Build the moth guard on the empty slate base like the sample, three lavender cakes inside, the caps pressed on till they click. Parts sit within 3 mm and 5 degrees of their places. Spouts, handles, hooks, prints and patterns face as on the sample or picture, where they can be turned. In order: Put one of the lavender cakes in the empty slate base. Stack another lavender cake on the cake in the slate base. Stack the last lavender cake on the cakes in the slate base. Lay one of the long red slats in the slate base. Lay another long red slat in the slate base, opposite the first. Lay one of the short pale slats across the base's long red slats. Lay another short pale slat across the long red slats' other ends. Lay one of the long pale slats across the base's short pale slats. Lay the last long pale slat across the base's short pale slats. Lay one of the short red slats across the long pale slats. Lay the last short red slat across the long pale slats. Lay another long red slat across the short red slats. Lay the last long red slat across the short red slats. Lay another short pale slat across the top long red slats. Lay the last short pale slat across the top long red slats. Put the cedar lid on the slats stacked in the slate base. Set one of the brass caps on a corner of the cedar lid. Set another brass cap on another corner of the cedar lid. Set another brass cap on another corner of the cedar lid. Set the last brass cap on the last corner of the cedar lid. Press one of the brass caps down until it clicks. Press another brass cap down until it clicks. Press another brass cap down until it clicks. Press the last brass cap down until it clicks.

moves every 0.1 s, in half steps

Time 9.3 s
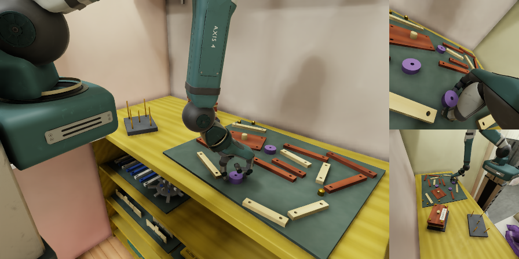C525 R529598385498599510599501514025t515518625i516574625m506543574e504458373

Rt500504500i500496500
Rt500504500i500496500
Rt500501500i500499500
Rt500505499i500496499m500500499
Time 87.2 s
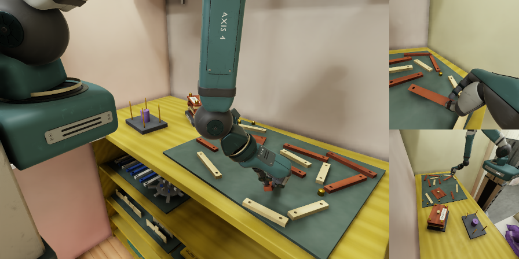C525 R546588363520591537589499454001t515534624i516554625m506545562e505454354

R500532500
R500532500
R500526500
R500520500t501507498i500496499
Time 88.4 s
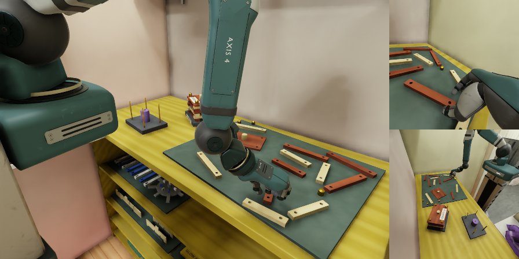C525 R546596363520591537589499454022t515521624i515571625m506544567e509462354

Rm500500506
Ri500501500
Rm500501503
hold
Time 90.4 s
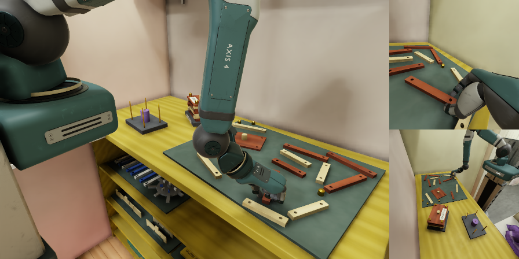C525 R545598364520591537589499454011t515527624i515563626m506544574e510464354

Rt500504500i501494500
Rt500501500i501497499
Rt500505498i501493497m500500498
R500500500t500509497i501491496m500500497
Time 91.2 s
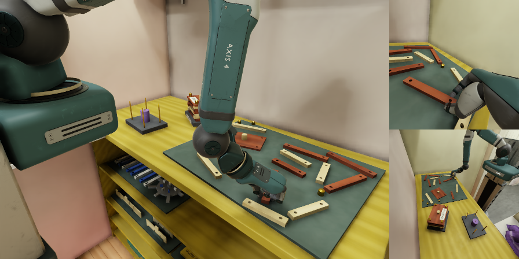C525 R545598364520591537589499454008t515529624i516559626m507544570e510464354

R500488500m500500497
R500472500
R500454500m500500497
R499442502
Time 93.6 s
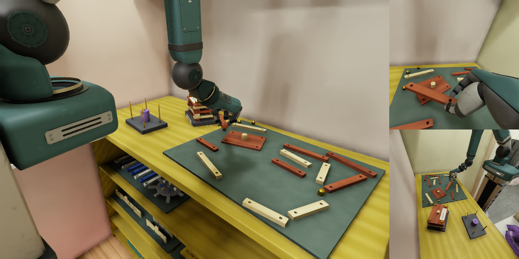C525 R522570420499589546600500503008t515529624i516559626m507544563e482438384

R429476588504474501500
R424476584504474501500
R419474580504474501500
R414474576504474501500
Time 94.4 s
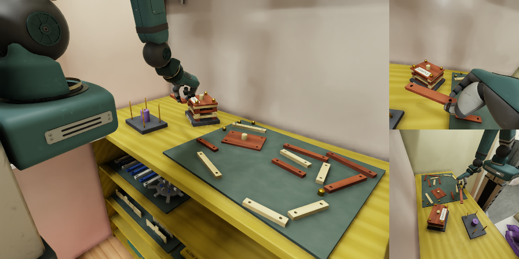C525 R488560452480587545592500540008t515529624i516559626m507544563e461431394

R431492593503478503500
R435496599503478503500t502509498m500501499
R436500597504480501500
R436502593504480501500
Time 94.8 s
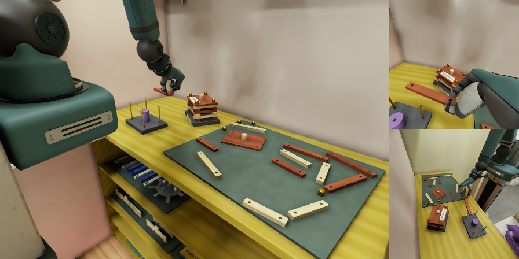C525 R474559471472586543584501554008t516529624i516559626m507545563e454433401

R438512583501482503500
R443524568501486503500
R464540542
R485548518502498501500
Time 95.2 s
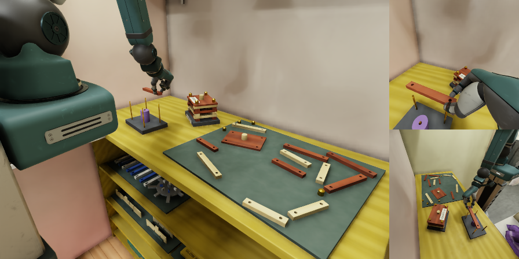C525 R462564485466585540578502562008t516529624i516559626m507545562e450439410

R497540503
R500526500
R501512498
hold
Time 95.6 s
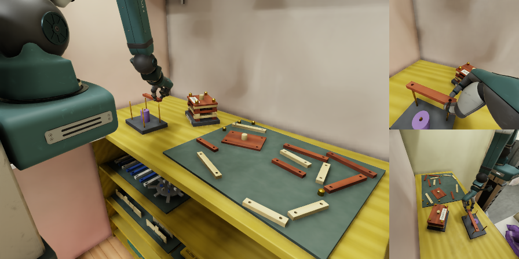C525 R462570485466585540578502562008t516529624i516559626m507545562e451444414

hold
hold
hold
R498498499501498498500
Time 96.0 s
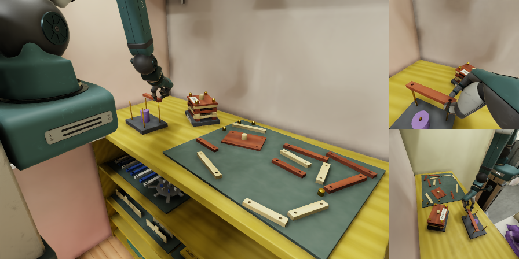C525 R462570485466585540578502562008t516529624i516559626m507545562e451444414

hold
R498496499500496496500
R500496500500496496500
R500496500
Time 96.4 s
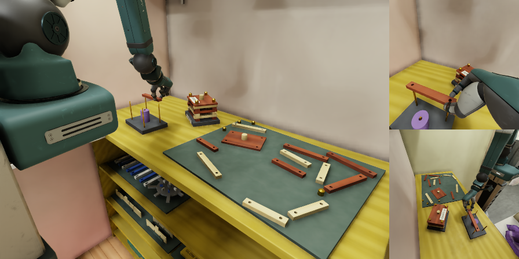C525 R462570485467586540577500564008t516529624i516559626m507545562e451444414

R498498499501498498500
hold
hold
hold
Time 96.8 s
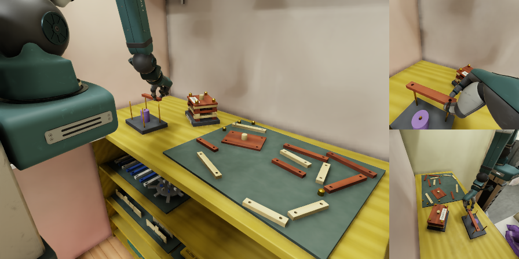C525 R462569485468586539576499565008t516529624i516559626m507545562e451444414

hold
hold
R502504501
R502508501
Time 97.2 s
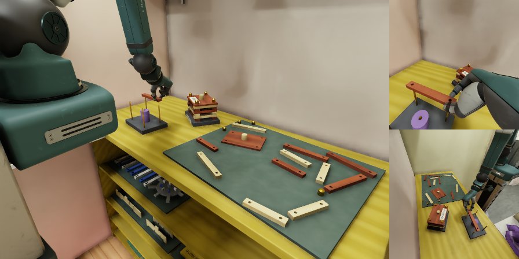C525 R462570485468586539576499565008t516529624i516559626m507545562e451444414

R502510501
R500512500
R500514500
R500514500
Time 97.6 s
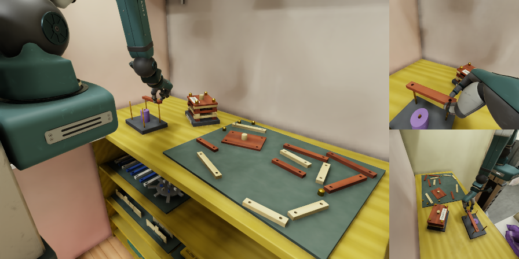C525 R462573485468586539576499565008t516529624i516559626m507545562e451446416

R500510500
R500506500
hold
hold
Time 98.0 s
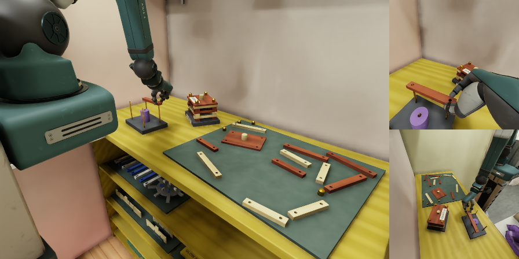C525 R462574485468586539576499565008t516529624i516559626m507545562e451447417

hold
hold
hold
R500508500
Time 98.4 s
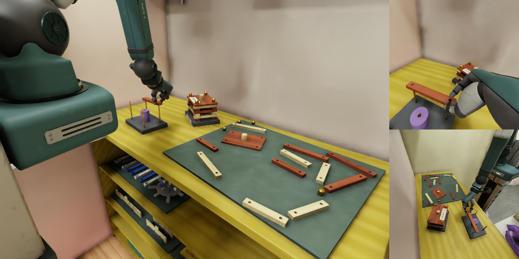C525 R462574485468586539576499565008t516529624i516559626m507545562e451447417

R501516498
R501528498
R500534500
R500540500
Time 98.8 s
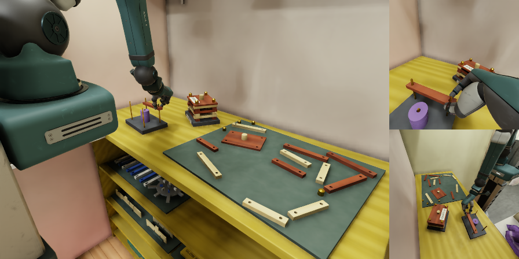C525 R462579485468586539576499565008t516529624i516559626m507545562e452452420

R500542500
R500542500
R500542500
R500540500
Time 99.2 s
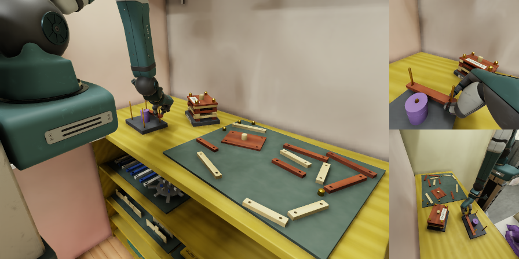C525 R462590485468586539576499565008t516529624i516559626m507545562e454459424

R501538498
R501528498
R502516501
R500508500
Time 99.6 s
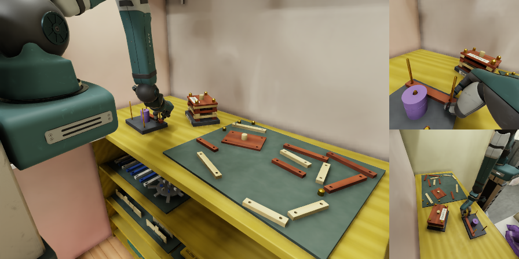C525 R462595485468586539576499565008t516529624i516559626m507545562e454465427

Rt500509498
hold
hold
hold
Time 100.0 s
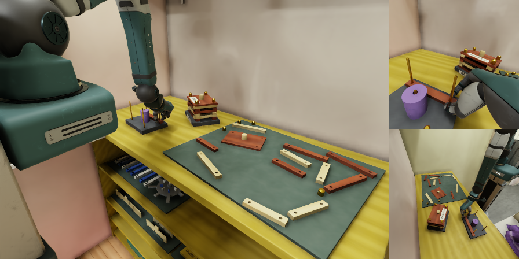C525 R462595485468586540576499565008t515529624i516559626m507545562e454465427

Rt500504499i501495499
Rt501500500i500499500
Rt500498500i500502500
Rt500496500i499504500
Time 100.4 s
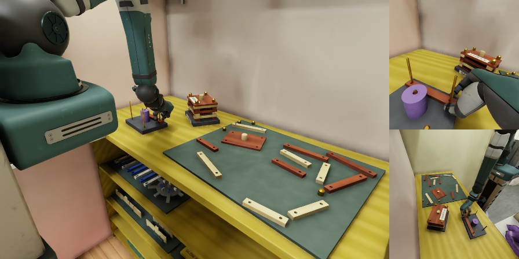C525 R462595485468586540576499565010t515528624i516560626m507545562e454465427

Rt500491500i500512499m500500502
Rm500497504
Rt500497500i500507500m500499505
Rt500501500i500502500m500498508
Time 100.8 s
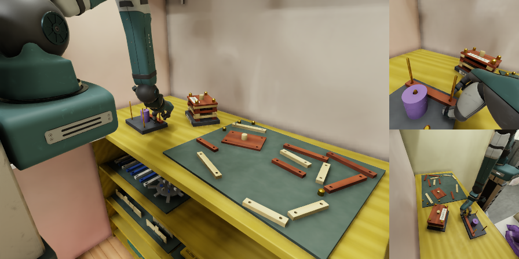C525 R462595485468586540576499565022t515521624i515571626m507543567e454465427

Rm499500506
Rm499500506
R503490499
R503476497
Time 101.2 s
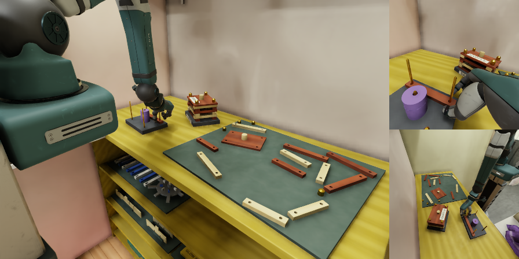C525 R462594485468586540576499565020t515522625i515571625m506543573e454465427

R505452493500502500500
R506430490
R509414488500502500500
R509410488500502500500
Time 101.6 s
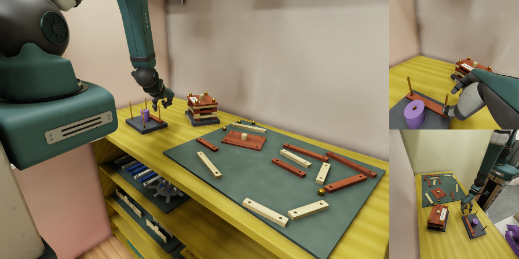C525 R464578483469586540577498564020t515522625i515571625m506543574e453452420

R518422481500504500500
R538442470499508497500
R560468457498510495500t500498500i500502500
R579492447498512493500
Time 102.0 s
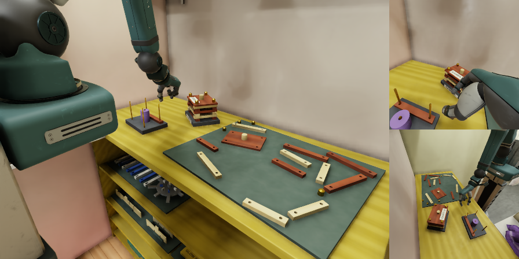C525 R473568476473587541581497559021t515522625i516572625m506543574e455441410

R588508440497514490500
R591514439497516490500
R591514437497516490500
R591516437497516490500
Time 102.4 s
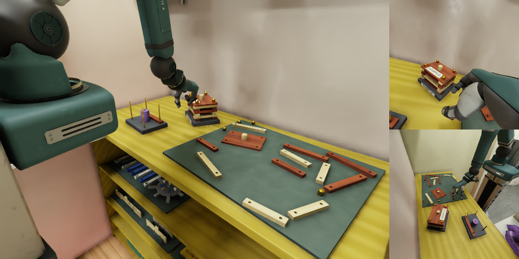C525 R490570465483589543586493551023t515521625i516573625m506543574e465442406

R591514437495516490500
R594514436495516491500
R593512438495516491500
R594514436495516491500
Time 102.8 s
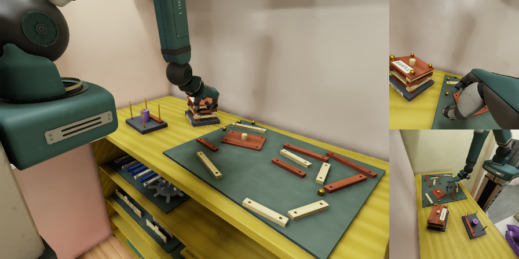C525 R510573453493591541591488541023t515521625i516573625m506543574e475444401

R592514435495516491500
R591512437495516491500
R591512437493514491500
R593512438493514491500
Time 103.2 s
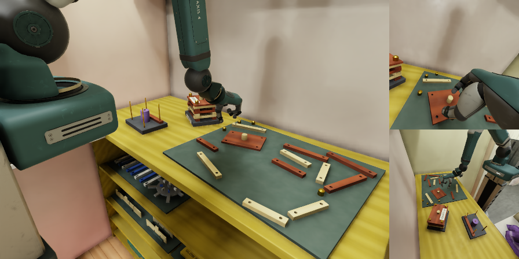C525 R532576439505593537594483530023t515521625i516573625m506543574e485447395

R592514435492514493500
R591514437492514493500
R591512437492512493500
R589512436492512493500
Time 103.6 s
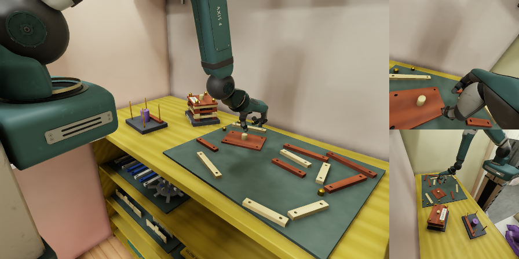C525 R549579428512594532595481523023t515521625i516573625m506543574e494452388

R590512434492512493500
R591514437491510494500
R591514437491510494500
R591512437491508494500
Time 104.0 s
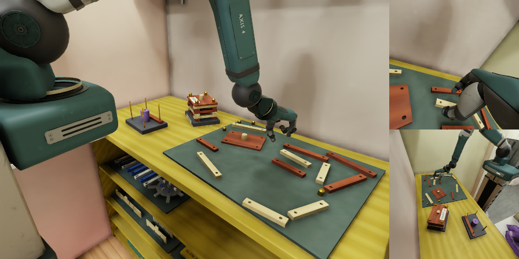C525 R571582414518595524596477516023t515521625i516573625m506543574e502458381

R589512436490508494500
R589512436490508494500
R591512437491508494500
R591512437491506494500
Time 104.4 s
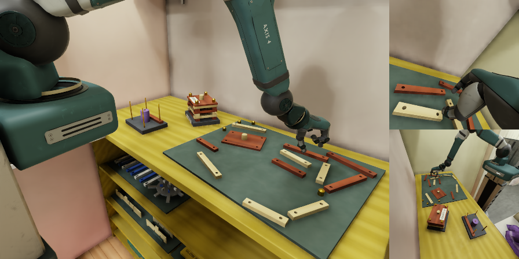C525 R591585401523596517596475512023t515521625i516573625m506543574e508465374

R589514436490506494500
R589514438490504494500
R588512440491504496500
R589512438491504496500
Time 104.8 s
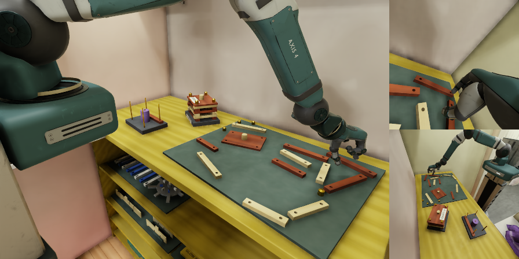C525 R611588389526596509596473511023t515521625i516573625m506543574e514476368

R582512444491504494500
R570510452493502495500
R553506463494502498500
R533504476496500499500
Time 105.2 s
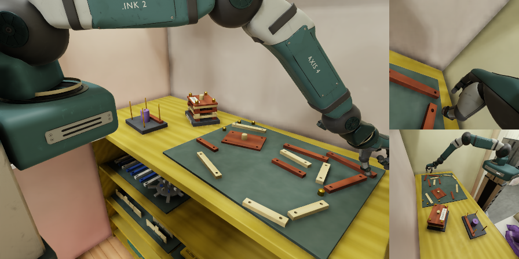C525 R625590380528596504595472511023t515521625i516573625m506543574e517489363

R518502486497500497500
R507500494499500497500
R503498499
hold
hold
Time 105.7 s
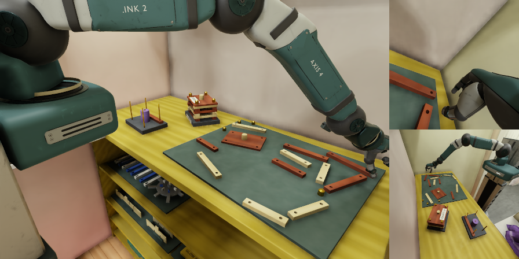C525 R626590379529596503595471511023t515521625i516573625m506543574e517491362

hold
R498514499
R497528501
R495532513500498500500
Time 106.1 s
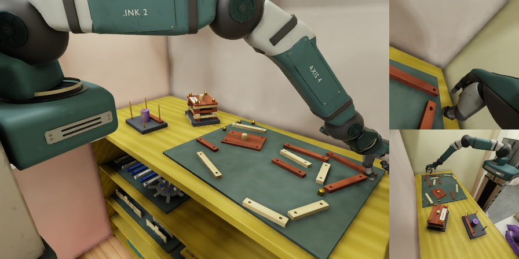C525 R626594379529596503595471511023t515521625i516573625m506543574e518493362

R489524528500496500500
R483512543500494500500
R480504552500492500500
R477500553500492500500
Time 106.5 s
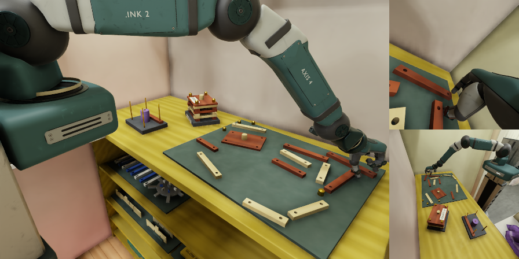C525 R623596387529596505594471515023t515521625i516573625m506543574e517494366

R472500549500492500500
R473500541500494500500
R480496529500496500500
R492482514
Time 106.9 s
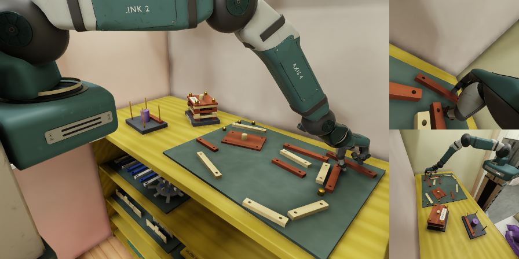C525 R617596395529596506594471520023t515521625i516573625m506543574e516491370

R500468500502502501500
R487466484509510504500
R472472474519518507500
R462486470524524509500
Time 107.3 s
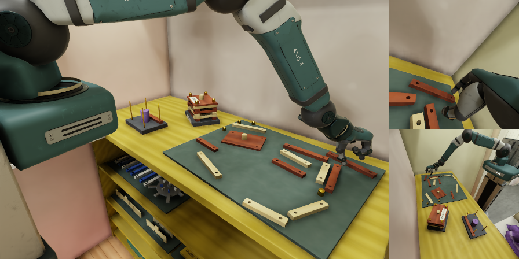C525 R615590393527596511595472511023t515521625i516573625m506543574e515483368

R459498467526526510500
R458504464526526510500
R458504464527528508500
R457504466527528508500
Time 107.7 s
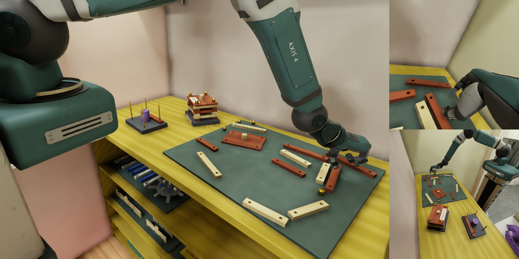C525 R604590385524593527597480484023t515521625i516573625m506543574e514476365

R456504465527528508500
R457504466525528508500
R457506466525528508500
R459504467523526507500
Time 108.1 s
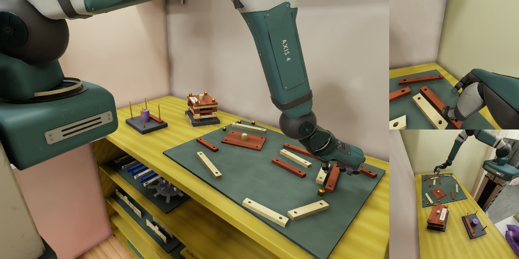C525 R595590378525589539592491462023t515521625i516573625m506543574e513471361

R462504470520524508500
R472504478517518507500
R484502485509512504500
R492502493504506501500
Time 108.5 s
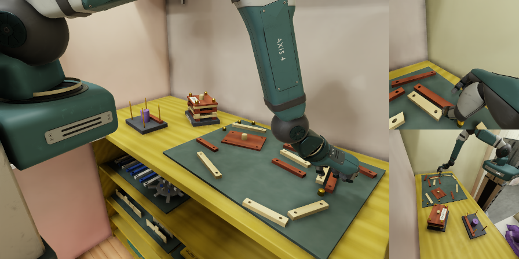C525 R590591374527585545587499451023t515521625i516573625m506543574e512469359

hold
R500500500500500500500
R500500500
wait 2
R499514502
R501528503
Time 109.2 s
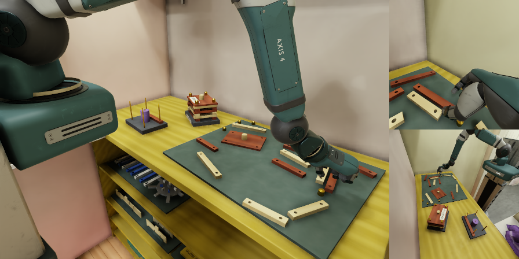C525 R590591374527585545587499450023t515521625i516573625m506543574e513469359

R505534498
R507532492500502500500t500506500i500495500
R510518487
R510506487500502500500i500495500
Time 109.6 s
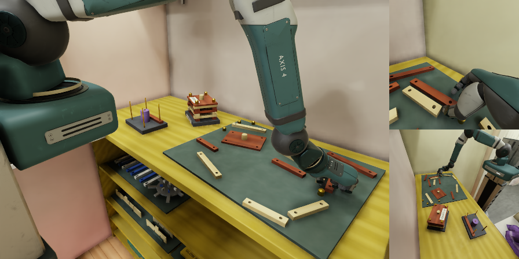C525 R592598373527585545586499450018t515524625i516570626m506543574e515475358

R508500490t500505500i500495500
Rt500504500i500495500
Rt500504500i500495500
Rt500504500i500495500
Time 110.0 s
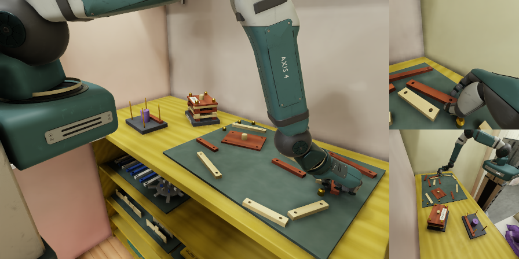C525 R593598372528585545586499449011t516529625i516566626m506543574e515476358

Rt500504500i500495500
Rt500505500i500494500
Rt500503499i500496499
Rt500507498i501493498m500500498
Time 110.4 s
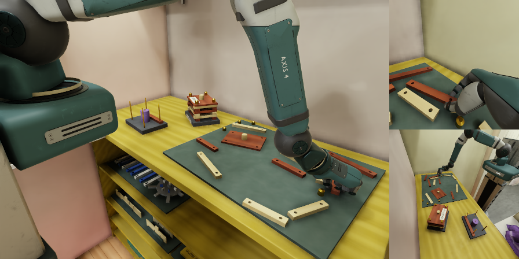C525 R593598372528585545586499449007t516531625i515562626m506543574e515476358

Rt500509497i501491497m500500497
Ri501492497
Rt500510497i501490497m500500497
Rm500500497
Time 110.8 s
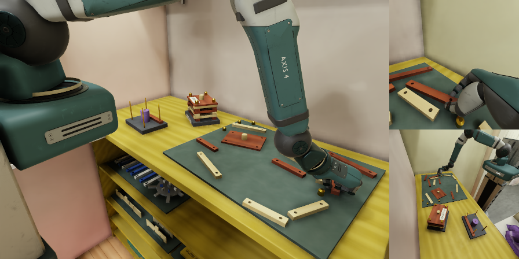C525 R593598372528585545586499449006t515532624i515561626m506544570e515476358

R500498500m500500497
R500486500
R500470500t501510498m500500497
R500452500
